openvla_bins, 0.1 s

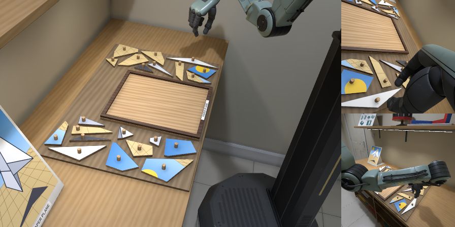R 128 -347 1574, -8 76 64, -83 30 -46, 14, tips 19 33 149, 20 79 150, 8 53 90, -14 49 80. Base. Camera 895, 8 -76 -64

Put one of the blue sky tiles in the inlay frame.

133 149 123 129 120 121 32 128 128 128 128 128 128 128 128 128 128 128 128 128 128 128
